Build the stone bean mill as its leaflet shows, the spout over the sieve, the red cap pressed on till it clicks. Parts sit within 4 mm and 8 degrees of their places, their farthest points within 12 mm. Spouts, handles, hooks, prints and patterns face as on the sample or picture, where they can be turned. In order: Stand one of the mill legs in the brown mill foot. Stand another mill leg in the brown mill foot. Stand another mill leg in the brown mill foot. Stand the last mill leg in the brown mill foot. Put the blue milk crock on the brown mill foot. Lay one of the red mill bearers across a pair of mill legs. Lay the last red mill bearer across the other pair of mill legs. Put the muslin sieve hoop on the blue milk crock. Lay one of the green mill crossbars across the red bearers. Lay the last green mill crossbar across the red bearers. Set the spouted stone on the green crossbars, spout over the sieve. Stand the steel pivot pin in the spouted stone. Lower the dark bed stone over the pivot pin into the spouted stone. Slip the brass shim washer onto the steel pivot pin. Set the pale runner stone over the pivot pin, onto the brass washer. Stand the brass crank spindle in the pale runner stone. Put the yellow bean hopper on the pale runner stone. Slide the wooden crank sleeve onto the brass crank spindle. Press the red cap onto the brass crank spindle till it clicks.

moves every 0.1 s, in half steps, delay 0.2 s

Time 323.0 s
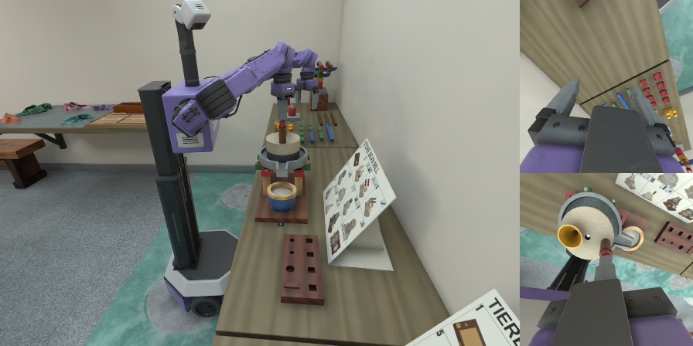C528 R522581502500600500540500409000e469545436 L557593586500600500434500575094e491550642

R499528499
R500530497
R500534497
R501538496
R504540496500500503500
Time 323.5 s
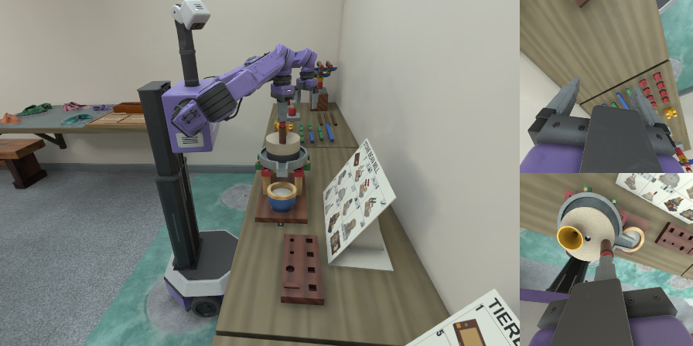C528 R521583502501600500540499409000e469547436 L556593587500600500434500575094e491550642

hold
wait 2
R503536497
R500522497
R499506499
R499502499
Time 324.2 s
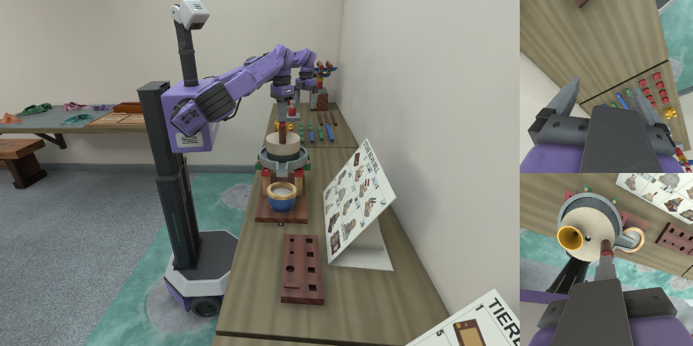C528 R521583502502600500540500408000e469547436 L555593587500600500434501575094e491550642

hold
hold
hold
hold
hold
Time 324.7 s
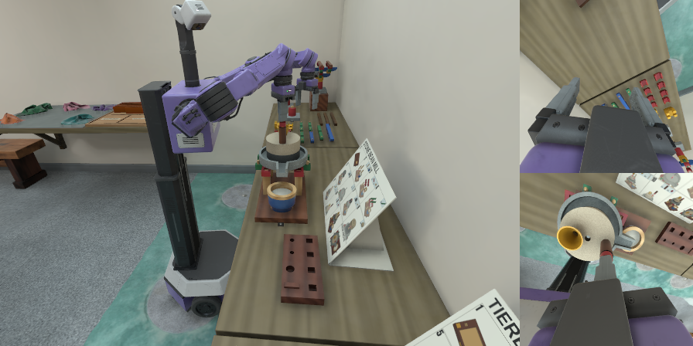C528 R522583502500600500540500409000e469546436 L557593586500600500434500575094e491550642

R499496499
R497484500
R497462500
R496444496500500500540
R494434473500500500540e496480510
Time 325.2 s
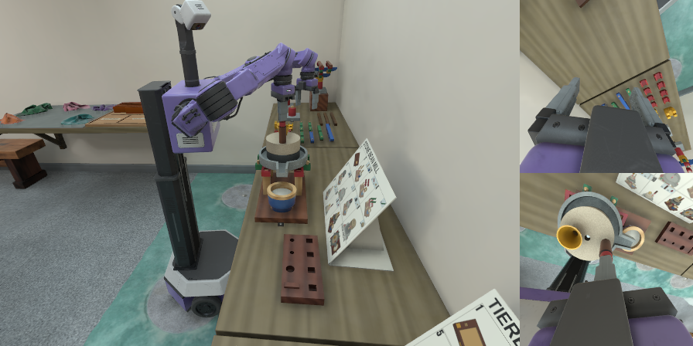C528 R522582502500600500540500409000e469546436 L557593586500600500434500575094e491550642

R491434444500500500540e484490497
R489444407500500500521e471506479
R488458382e460518467
R487474365e457530461
R485488363
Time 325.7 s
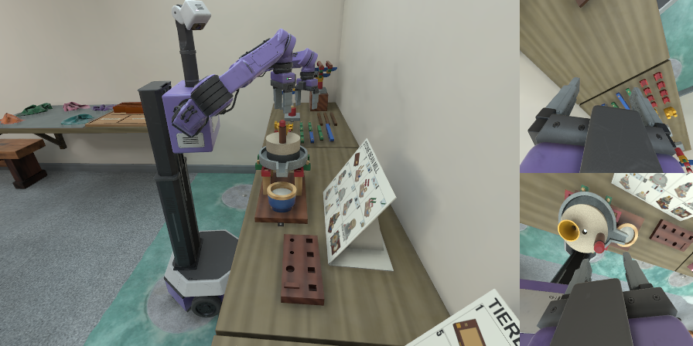C528 R521571496500600500540500409060e465543436 L557593587500600500434500575094e491550642

R486500375
R488508393
R488514420
R491518444
R494516468
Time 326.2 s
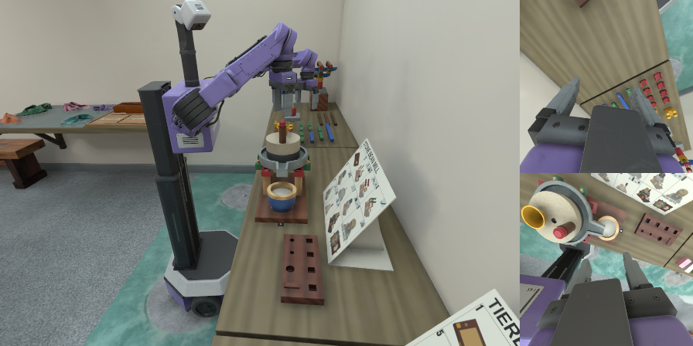C528 R519568472500600501540501409060e455550427 L556593586500600500434500575094e491550642

R493512483
R495508493
hold
hold
hold
